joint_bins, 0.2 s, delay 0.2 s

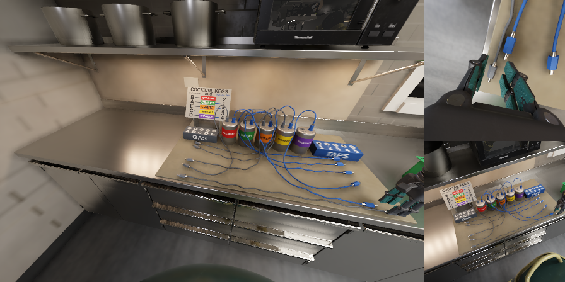R joints 157 32 -34 110 -19 -35 66, 523 -664 64, -1 1 -100, 100 -9 -1, 36. Torso joints 660. Base. Camera 137 10 603, 80 10 -60, 13 -99 0

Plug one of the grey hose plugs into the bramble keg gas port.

125 131 127 126 128 130 126 67 128 128 128 128
